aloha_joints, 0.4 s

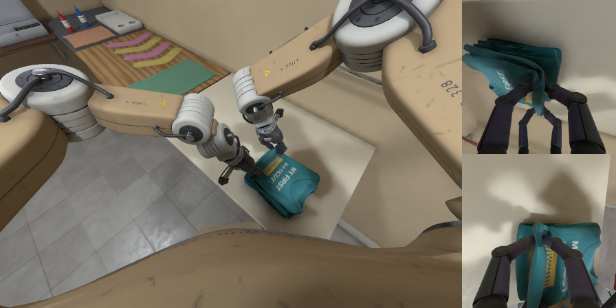R joints 109 -7 -137 88 -68 21 -46, 388 -214 901, -2 -42 -91, -73 -61 30, 2, tips 0 -10 145, 0 9 145. L joints 88 -5 -104 94 -47 -11 49, 313 -118 903, 6 -50 -86, 73 61 -30, 3, tips 0 10 144, 0 -9 145. Torso joints 525. Base. Head -7 57. Camera 89 -9 1380, 53 -7 -84, -12 -99 0
[1.540, -0.087, -1.819, 1.647, -0.816, -0.200, 0.850, 0.02, 0.000, 0.010, 0.144, 0.000, -0.009, 0.145, 1.900, -0.129, -2.386, 1.534, -1.186, 0.368, -0.800, 0.02, 0.000, -0.010, 0.145, 0.000, 0.009, 0.145, 0.525, 0.000, 0.000, 0.000, -0.122, 1.002]

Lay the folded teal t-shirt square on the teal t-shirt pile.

[1.533, -0.089, -1.827, 1.641, -0.815, -0.212, 0.849, 0.00, 0.000, -0.012, 0.132, 0.000, 0.022, 0.125, 1.890, -0.129, -2.389, 1.525, -1.176, 0.354, -0.797, 0.00, 0.000, 0.013, 0.132, 0.000, -0.024, 0.124, 0.525, 0.000, 0.000, 0.000, -0.122, 1.002]
